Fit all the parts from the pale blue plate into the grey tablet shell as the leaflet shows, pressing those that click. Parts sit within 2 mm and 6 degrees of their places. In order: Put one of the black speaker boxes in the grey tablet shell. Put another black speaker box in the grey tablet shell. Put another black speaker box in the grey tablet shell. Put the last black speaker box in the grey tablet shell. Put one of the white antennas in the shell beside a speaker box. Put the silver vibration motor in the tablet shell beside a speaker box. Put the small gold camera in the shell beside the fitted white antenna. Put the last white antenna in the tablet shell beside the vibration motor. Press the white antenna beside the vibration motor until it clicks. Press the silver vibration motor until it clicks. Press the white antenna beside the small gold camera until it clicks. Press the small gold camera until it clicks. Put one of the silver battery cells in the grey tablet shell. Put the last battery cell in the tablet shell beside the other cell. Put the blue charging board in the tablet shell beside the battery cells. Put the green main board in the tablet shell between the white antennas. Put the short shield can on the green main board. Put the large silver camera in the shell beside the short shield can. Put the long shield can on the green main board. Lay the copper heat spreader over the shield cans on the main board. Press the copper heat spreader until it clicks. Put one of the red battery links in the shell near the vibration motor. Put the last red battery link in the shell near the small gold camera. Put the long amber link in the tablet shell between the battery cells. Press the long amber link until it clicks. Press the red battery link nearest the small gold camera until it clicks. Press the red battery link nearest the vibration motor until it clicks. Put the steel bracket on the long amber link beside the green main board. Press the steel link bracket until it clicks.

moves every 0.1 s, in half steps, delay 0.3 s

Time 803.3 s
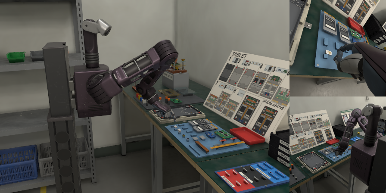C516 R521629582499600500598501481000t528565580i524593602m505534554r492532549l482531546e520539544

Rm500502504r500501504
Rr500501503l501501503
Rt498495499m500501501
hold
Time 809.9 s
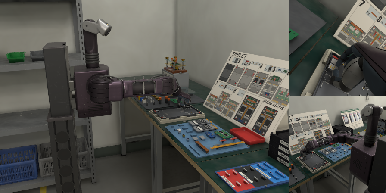C516 R555634654506599514596491525003t515528590i516548592m505538554r492535549l482534544e520581574

R500508500e498518499
hold
hold
hold
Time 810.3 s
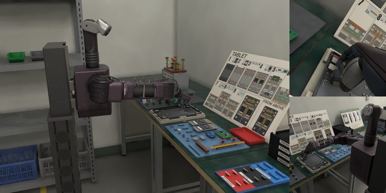C516 R555636653506598519596489525003t515528590i516548592m505538554r492535549l482534544e521586572

Rt501504498i500497499
Rt500501500i500499500
Rt500499500i500501500
Rt500496500i500503500
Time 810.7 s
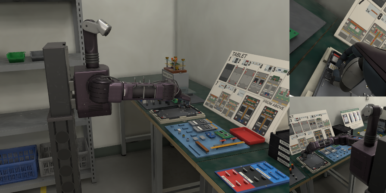C516 R555636653506598519596489525002t515528590i516548592m505538554r492535549l482534544e521587571

Ri500504500
Rt500498500i500505500m500500502r500500501l500500501
R497496501
R496482495
